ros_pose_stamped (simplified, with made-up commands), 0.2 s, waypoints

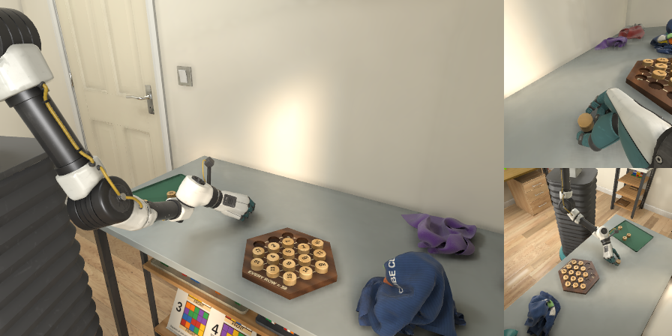R 446 -498 797, 70 -4 -71, -7 -100 0, 25, tips 15 19 124, 15 74 126, 6 44 74, -10 40 66, -21 39 60. Base. Camera -492 -715 1359, 90 18 -40, 19 -98 -1
pose: {position: {x: 0.4455, y: -0.4984, z: 0.7969}, orientation: {x: 0.924, y: -0.031, z: 0.381, w: 0.011}}
gripper: {position: 0.0248}
thumb: {thumb_x: 0.0149, thumb_y: 0.0190, thumb_z: 0.1245}
index: {index_x: 0.0152, index_y: 0.0740, index_z: 0.1258}
middle: {middle_x: 0.0058, middle_y: 0.0436, middle_z: 0.0738}
ring: {ring_x: -0.0098, ring_y: 0.0403, ring_z: 0.0662}
little: {little_x: -0.0211, little_y: 0.0387, little_z: 0.0598}
base: {forward: 0.0000, left: 0.0000, turn_left: 0.000}

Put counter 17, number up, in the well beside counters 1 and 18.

pose: {position: {x: 0.4458, y: -0.4985, z: 0.7966}, orientation: {x: 0.924, y: -0.031, z: 0.381, w: 0.011}}
gripper: {position: 0.0185}
thumb: {thumb_x: 0.0149, thumb_y: 0.0240, thumb_z: 0.1245}
index: {index_x: 0.0152, index_y: 0.0670, index_z: 0.1259}
middle: {middle_x: 0.0058, middle_y: 0.0437, middle_z: 0.0740}
ring: {ring_x: -0.0099, ring_y: 0.0403, ring_z: 0.0665}
little: {little_x: -0.0209, little_y: 0.0387, little_z: 0.0599}
base: {forward: 0.0001, left: 0.0000, turn_left: 0.000}
